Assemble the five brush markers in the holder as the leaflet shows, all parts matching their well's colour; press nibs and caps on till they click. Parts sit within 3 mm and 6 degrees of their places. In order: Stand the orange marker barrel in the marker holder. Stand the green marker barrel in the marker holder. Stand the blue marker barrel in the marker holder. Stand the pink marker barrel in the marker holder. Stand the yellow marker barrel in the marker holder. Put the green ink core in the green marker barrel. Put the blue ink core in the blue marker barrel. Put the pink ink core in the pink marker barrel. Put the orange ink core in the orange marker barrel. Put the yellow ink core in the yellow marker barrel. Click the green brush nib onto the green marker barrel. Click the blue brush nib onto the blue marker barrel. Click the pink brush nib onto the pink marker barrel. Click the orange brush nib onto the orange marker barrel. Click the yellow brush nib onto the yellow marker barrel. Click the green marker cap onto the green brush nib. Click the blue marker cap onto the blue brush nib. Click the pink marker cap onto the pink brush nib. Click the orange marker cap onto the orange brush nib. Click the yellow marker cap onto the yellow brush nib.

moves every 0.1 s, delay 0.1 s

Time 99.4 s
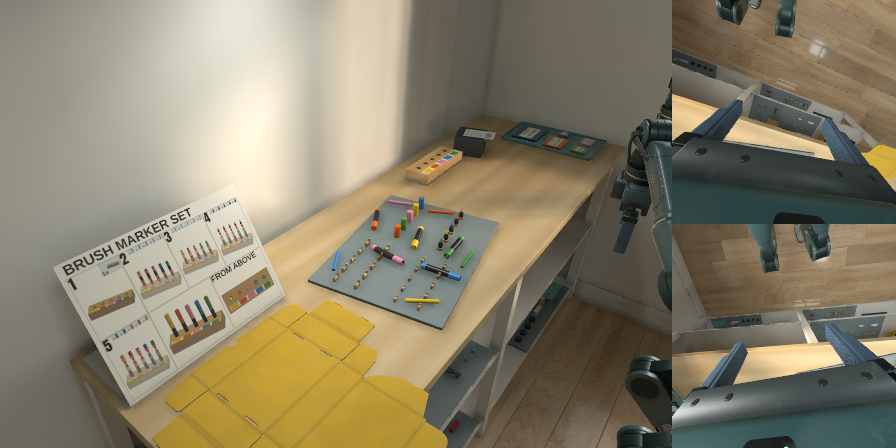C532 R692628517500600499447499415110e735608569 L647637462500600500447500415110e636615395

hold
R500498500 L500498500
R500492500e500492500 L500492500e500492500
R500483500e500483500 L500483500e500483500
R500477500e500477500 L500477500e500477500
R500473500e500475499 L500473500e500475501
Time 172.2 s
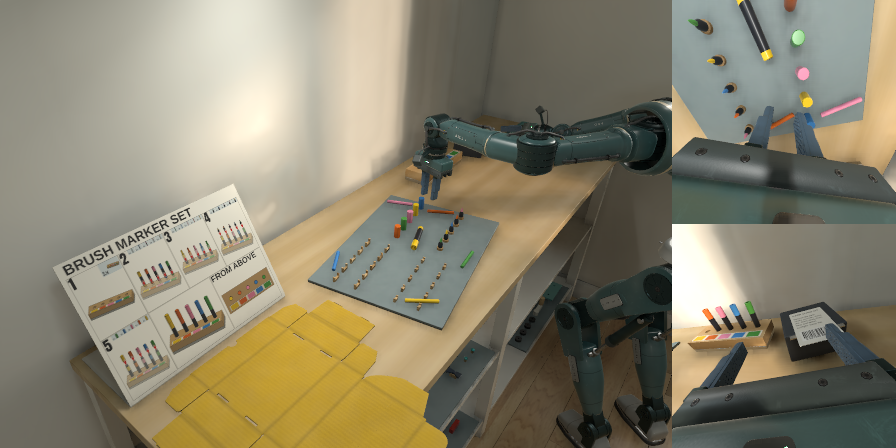C532 R650667683412518545546500589110e762630630 L569674572500600500441500581030e614613513

Re500500500 L491503474508485491500e505504485
L491503474508485492500
L491503475508485493500
L491504475509484493500
L490505475510484493500
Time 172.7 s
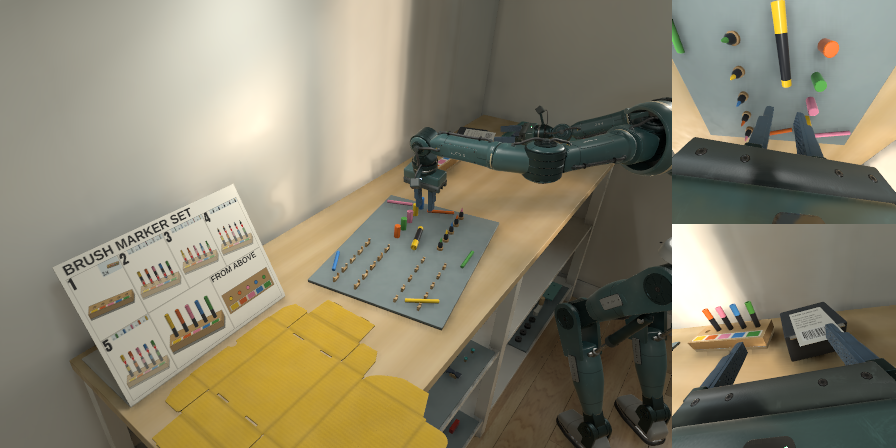C532 R650667683412518545546500589110e762630630 L564675558512598517421500561030e617614505

L489506475510485494500
L489507477509486495500
L490509478508487496500
L493509483507490497500
L495507489505493498500
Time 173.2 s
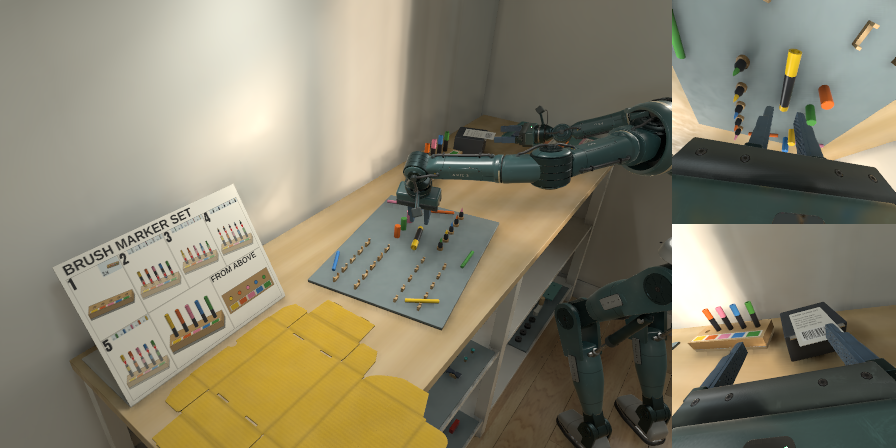C532 R650667683412518545546500589110e762630630 L558679546515592536407500538030e619615500

L497504495
L499502499500499500500
hold
hold
hold
L500507500
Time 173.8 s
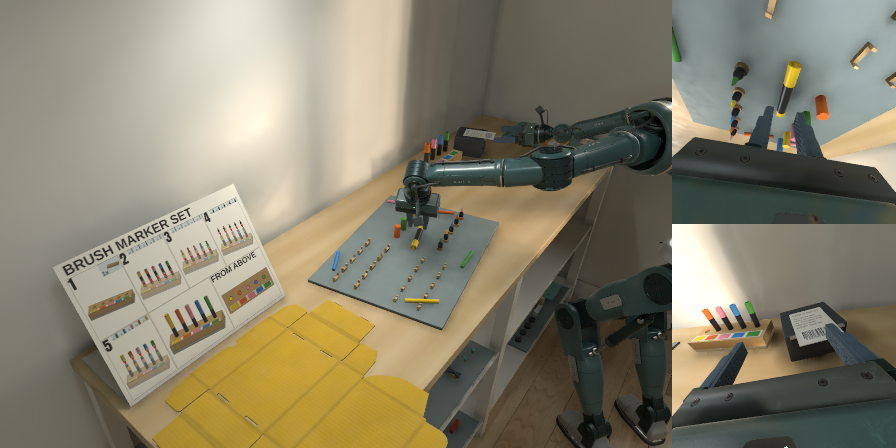C532 R650667683412517545546500589110e762630630 L557680544514591540406500534030e620616499

L501515501
L501521501
L501523501
L500519500
L499511500
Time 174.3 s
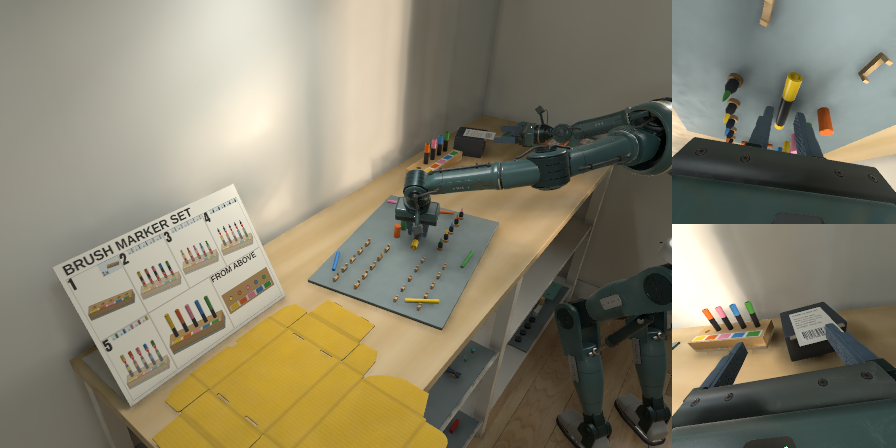C532 R650667683412518545546500589110e762630630 L557687544514591540406500534030e619617502

L500504499
L500501500500500501500
hold
L500500500500500500470
hold
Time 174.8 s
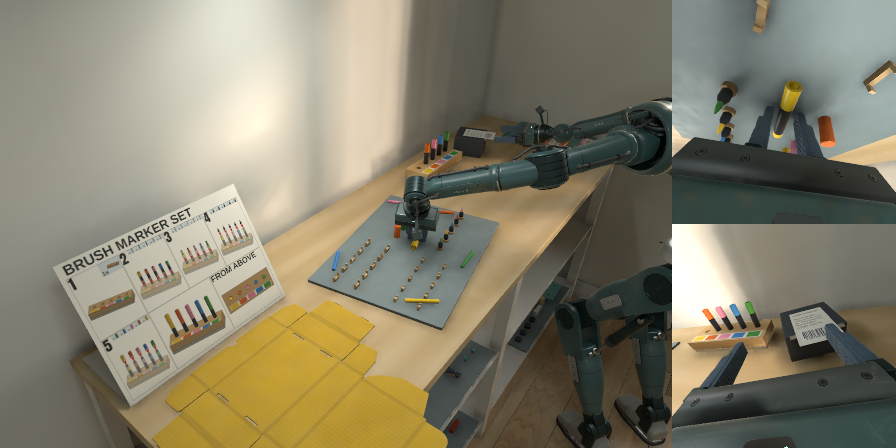C532 R650667683412517545546500589110e762630630 L557691545514591540406499533030e618617502

hold
hold
hold
L500497500
L500493500
